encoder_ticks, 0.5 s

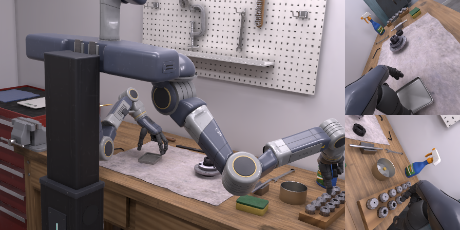R joints 93 59 -61 73 79 -76 -64, 415 -582 121, 10 -18 -98, 89 45 1, 23, tips 15 21 124, 15 73 126, 6 44 74, -10 40 66, -21 40 60. L joints -5 22 20 93 32 -109 -75, 449 163 50, 0 0 -100, -30 95 0, 92, tips 15 5 125, 23 -100 126, 6 -103 125, -10 -40 66, -21 -39 59. Torso joints 681. Base. Camera -932 -956 677, 78 57 -26, 60 -80 4
3110,2724,1351,2878,2943,1185,1315,23,15,21,124,15,73,126,6,44,74,-10,40,66,-21,40,60,1994,2302,2279,3112,2407,805,1199,92,15,5,125,23,-100,126,6,-103,125,-10,-40,66,-21,-39,59,681,0,0,2048

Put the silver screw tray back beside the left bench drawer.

3110,2724,1351,2878,2943,1185,1315,23,15,20,125,15,73,126,6,44,74,-10,40,66,-22,39,59,1996,2271,2277,3071,2407,866,1161,93,15,7,125,24,-100,126,6,-101,125,-11,-40,66,-21,-39,60,681,0,0,2048
